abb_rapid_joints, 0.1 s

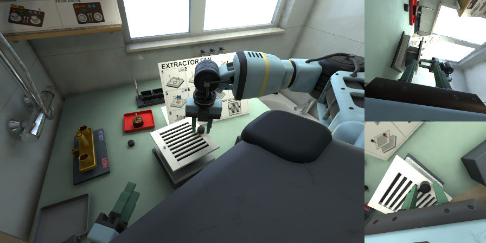R joints 96 73 -92 118 -94 86 -90, 374 -366 126, 0 0 -100, -71 -70 0, 40. L joints 1 12 -41 126 -149 23 -116, 319 -69 126, 58 -81 1, -1 1 100, 45. Torso joints 507. Base. Head -39 43. Camera 92 -52 557, 57 -46 -69, -63 -78 0
T_ROB_R: MoveAbsJ [96.4,73.4,-92.1,118.5,-93.6,85.7,-89.5], vmax, fine, tool0;
T_ROB_R: g_MoveTo 39.6;
T_ROB_L: MoveAbsJ [0.7,12.5,-41.2,126.5,-148.8,22.8,-116.4], vmax, fine, tool0;
T_ROB_L: g_MoveTo 44.6;
Set_torso [506.8];
Set_base [0.0,0.0,0.0];
Set_head [-38.9,43.4];

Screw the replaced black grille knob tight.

T_ROB_R: MoveAbsJ [95.6,73.4,-91.1,118.6,-93.8,86.0,-116.1], vmax, fine, tool0;
Set_base [-0.1,0.1,0.0];
